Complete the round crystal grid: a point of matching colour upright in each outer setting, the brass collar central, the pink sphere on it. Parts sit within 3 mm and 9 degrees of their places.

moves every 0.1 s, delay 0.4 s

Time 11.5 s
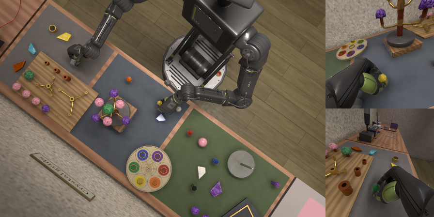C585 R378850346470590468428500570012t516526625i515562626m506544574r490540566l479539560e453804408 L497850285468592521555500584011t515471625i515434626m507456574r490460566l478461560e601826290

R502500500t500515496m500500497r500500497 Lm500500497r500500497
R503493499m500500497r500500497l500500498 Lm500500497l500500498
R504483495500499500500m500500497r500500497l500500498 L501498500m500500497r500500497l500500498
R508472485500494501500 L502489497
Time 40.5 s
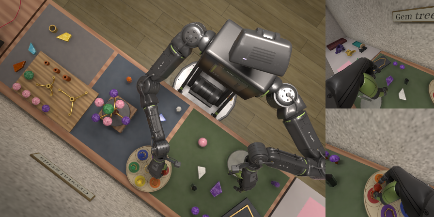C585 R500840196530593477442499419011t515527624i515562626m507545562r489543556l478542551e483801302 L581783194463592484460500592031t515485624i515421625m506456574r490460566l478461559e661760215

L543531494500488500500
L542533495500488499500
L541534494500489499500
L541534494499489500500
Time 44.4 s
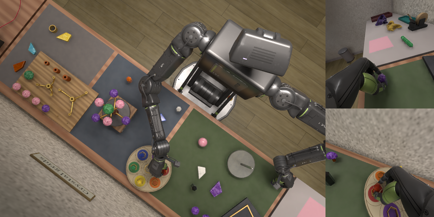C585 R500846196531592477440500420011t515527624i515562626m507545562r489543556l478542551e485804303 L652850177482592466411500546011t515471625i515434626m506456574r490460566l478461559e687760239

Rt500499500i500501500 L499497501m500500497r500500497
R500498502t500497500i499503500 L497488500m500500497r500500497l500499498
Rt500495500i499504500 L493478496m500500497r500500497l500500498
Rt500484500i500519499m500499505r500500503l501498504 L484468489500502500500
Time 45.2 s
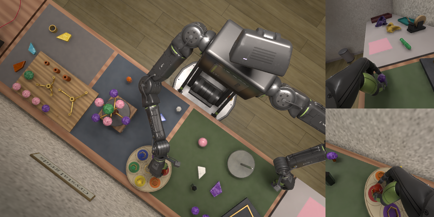C585 R501846196531592477440500420022t515519625i515570626m507544564r489542556l478541552e485804303 L649843174482592466412500548009t515470624i516435625m507456567r490460559l479461553e688759240

R504470535500506499500r500500502l500500502e482499522 L464467475500507500500
R505478547499508499500e481504530 L462473474500507500500
R506487553499508499500r500500502l501500501 L461480474499506500500t502487496m500500499r499499499
R506495556500508499500r500500502l501500501 L467489478499505500500
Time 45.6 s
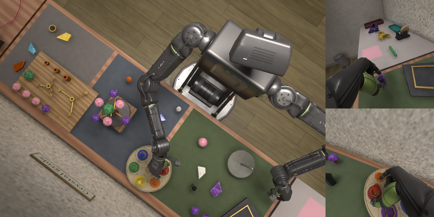C585 R501840198531592477439500421042t515507625i515586626m507543572r490541562l478540556e483803304 L636829166479592468417500555009t515470624i516435625m507456564r490459557l479459552e686761237

R506498556500508499500 L476495484
R506501556500508499500r500500502 L489498493500501500500
R507501556499508499500l500499501e493506538 L497498499
R507500555499507499500
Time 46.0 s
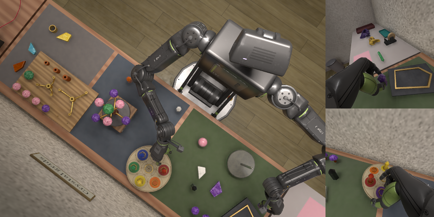C585 R503832221528591471429500429042t515507625i515586625m507543574r490541564l478540558e475806320 L618819153476592470423500564010t515470624i516435625m507455563r490458556l478458551e675765225

R506500553500507499500 L500498502499500501500
R504501542500506499500l501500500
R503501530
R501501516501501500500
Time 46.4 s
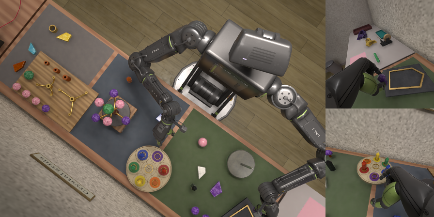C585 R506832244526591466421499438042t515507625i515586625m507543574r490541566l478539560e472810337 L616819151475592471424500565009t515470624i516435625m507455563r490458556l478458551e672766223

R501500506
hold
hold
hold
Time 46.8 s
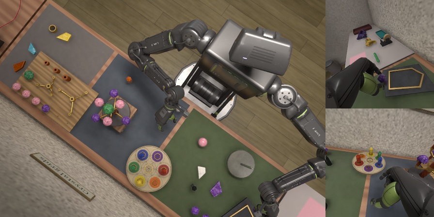C585 R507832256524590465418500443042t515507625i515586625m507543574r490541566l479539560e471811346 L616819151475592470424500565010t515470624i516435625m507455562r490458556l478458551e672766223

R499499502
L500497502
hold
hold
hold
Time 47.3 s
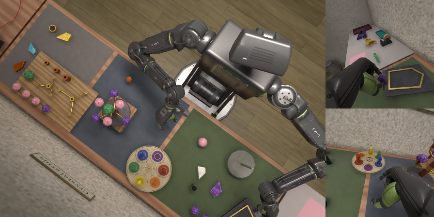C585 R507832257524591465418500443042t515507625i515586625m507543574r490541566l479539560e471811347 L616819151475592470424500565010t515470624i516435625m507455562r490458556l478458551e672766223

B500498499
B498491497
B496480494
L498496504 B494469490
B492460486
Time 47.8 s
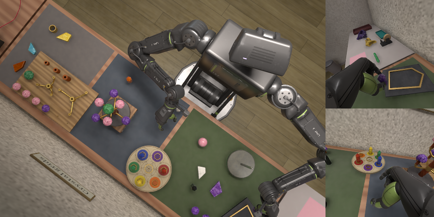C585 R507832257524591466418500443042t515507625i515586625m507543574r490541566l479539560e471810347 L615819151475592470424500565009t515470624i516435625m507455562r490458556l478458551e672766223

B491452484
B489446482
B488441480
B487437478
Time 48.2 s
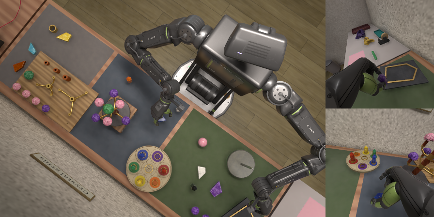C585 R497832268523591465416500445042t515507625i515586625m507543574r490541566l479539560e463810360 L603819159474592471426500567009t515470624i516435625m507455562r490458556l478458551e661766230

B487434478
B486434478
B487436478
B488439479
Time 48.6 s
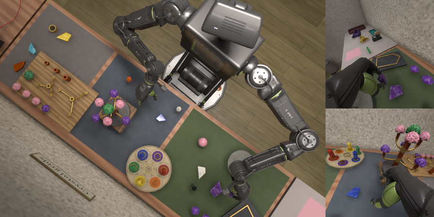C585 R477832292521591464413500450042t515507625i515586625m507543574r490541566l479539560e449810386 L576819178472592473430500571009t515470624i516435625m507455562r490458556l478458551e638766244

B489443481
B489449483
B491457485
B493466488
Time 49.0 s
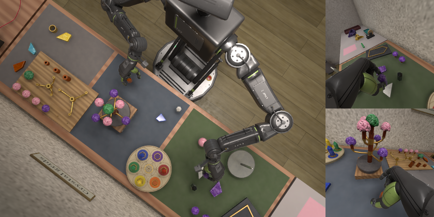C585 R458832318519591462411500455042t515507625i515586625m507543574r490541566l479539560e438810408 L550818198471592474434500575010t515470624i516435625m507455562r490458556l478458551e620766258

B495475491
B497485495
hold
hold
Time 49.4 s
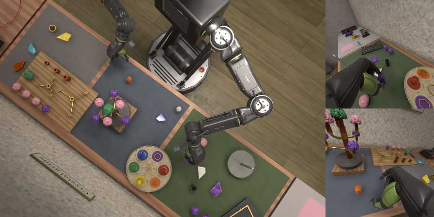C585 R443832340517590461408500460042t515507625i515586625m507543574r490541566l479539560e427811433 L529818216470592475438500578010t515470624i516435625m507455562r490458556l478458551e601766273

L494505497500502500500 B500500500
L484510497500504500500
L473514498499505500500t503487496i501513496r500499499
L467518497499506500500
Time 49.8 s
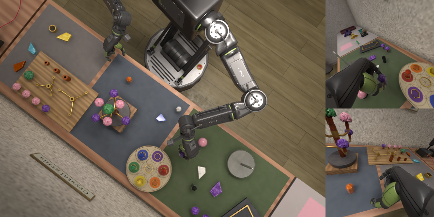C585 R440832346517591461408500461042t515507625i515586625m507543574r490541566l479539560e424811441 L524818220469592476439500579010t515470624i516435625m507455562r490458556l478458551e595766278

L463522494499508500500
L464524492500508499500
L465523493500508499500
L468520494499507500500t500487496
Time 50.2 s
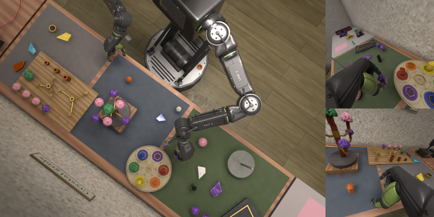C585 R440832346516591461408500461042t515507625i515586625m507543574r490541566l479539560e424810441 L516824218468592478444500583010t516470624i515435625m507455562r490458556l478458551e590768276

L474515496499505500500
L482509498499503500500e481504497
L491503500
hold
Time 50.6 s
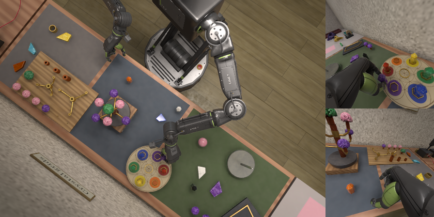C585 R440832346516591461408500461042t515507625i515586625m507543574r490541566l479539560e424811441 L499836214466592482455501589009t517470624i515435625m507455562r490457556l478458551e574776272

L501498501
hold
hold
hold
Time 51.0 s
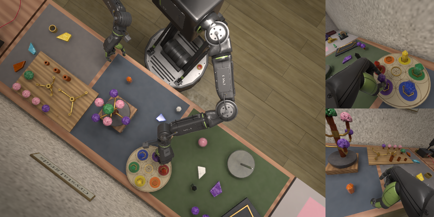C585 R440832346517591461408500461042t515507625i515586625m507543574r490541566l479539560e424811441 L494839213466592482457502590009t516470624i515435625m507455562r490457556l478458551e569777271

L500498501
hold
L500498501t500488497
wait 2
L499499504499502500500
L499500506499504500500
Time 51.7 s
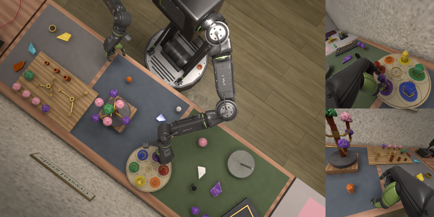C585 R440832346517591461408500461042t515507625i515586625m507543574r490541566l479539560e424811441 L494839213466592482457502590009t516470624i515435625m507455562r490457556l478458551e569777271

L500500505
L501500503499502501500
L500502503
L500504502
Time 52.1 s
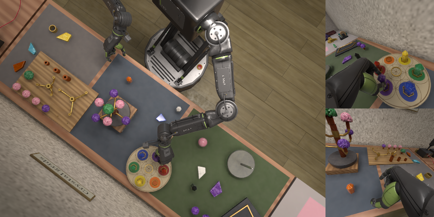C585 R440832346517591461408500461042t515507625i515586625m507543574r490541566l479539560e424811441 L493840214465592482459502591010t516470624i515435625m507455562r490457556l478458551e569777272

L499505502
L500506501
L500506501
L500505501
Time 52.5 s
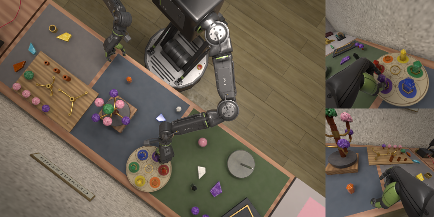C585 R440832346516591461408500461042t515507625i515586625m507543574r490541566l479539560e424811441 L494841214464592482461503592010t516470624i515435625m507455562r490457556l478458551e570777272

hold
hold
L500499502
hold
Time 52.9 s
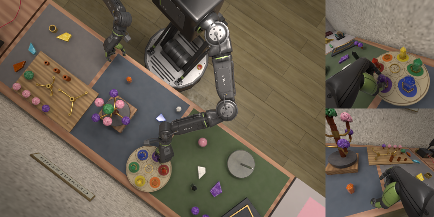C585 R440832346516591461408500461042t515507625i515586625m507543574r490541566l479539560e424811441 L493844214464592482461503592010t516470624i515435625m507455562r490457556l478458551e569779272

R498499502 Lt500490497i502510497
R489499507500501500500 Lt500497499i501504499
R478499514500502500500 L500498501t500501500i500499500
R466499521499503500500 Lt500503500i500497500
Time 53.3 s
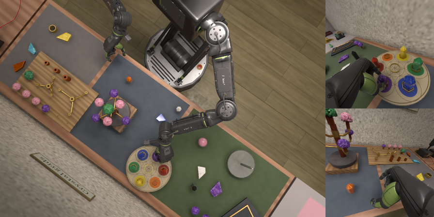C585 R440832346516591461408500461042t515507625i515586625m507543574r490541566l479539560e424811441 L493845214464592482461503592010t516470624i515435625m507455562r490457556l478458551e569779272

R458499526499504500500 Lt500505500i500495500
R454499528500504500500e495468540 Lt500515500i500486500m500501505r500500503l500501502
R453499528500504500500e497466537 L500497502t500512500i500490500m500501506r500501504l501502505
R452498528500505500500e500468533 L500488504i500494500m500499507r500502507l500501504
